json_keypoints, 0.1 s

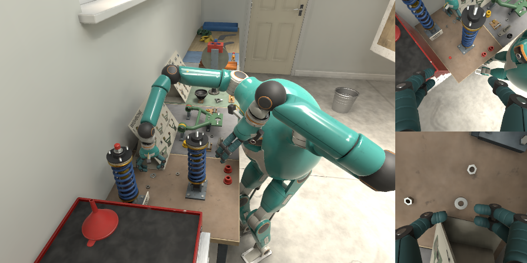R 560 -188 47, -1 0 -100, 96 -27 -1, 44, tips 0 -32 131, 12 29 130, -12 29 130. L 380 211 410, 10 -36 -93, -97 -26 0, 100, tips 0 60 145, 12 -57 147, -12 -57 147. Base. Camera 741 686 895, -36 -73 -58, -90 44 0
{"right": {"points": [561.0, -187.8, 167.0, 529.6, -179.4, 47.2, 590.8, -196.6, 46.8], "thumb": [0.0, -31.9, 130.6], "index": [11.5, 28.7, 129.9], "middle": [-11.5, 28.9, 130.2]}, "left": {"points": [368.9, 254.1, 521.6, 322.6, 195.0, 410.4, 438.3, 226.1, 410.3], "thumb": [0.0, 59.6, 145.4], "index": [11.5, -57.2, 147.0], "middle": [-11.5, -57.4, 146.9]}, "base": [0.0, 0.0, 0.000]}

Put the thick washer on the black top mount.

{"right": {"points": [560.1, -187.6, 160.0, 535.1, -181.0, 40.0, 584.7, -194.7, 40.0], "thumb": [0.0, -23.9, 129.6], "index": [11.5, 20.6, 127.9], "middle": [-11.5, 20.9, 128.2]}, "left": {"points": [368.8, 254.3, 521.7, 322.2, 195.2, 410.6, 438.5, 226.4, 410.4], "thumb": [0.0, 59.7, 145.3], "index": [11.5, -57.4, 147.0], "middle": [-11.5, -57.8, 146.8]}, "base": [-0.1, 0.0, 0.000]}
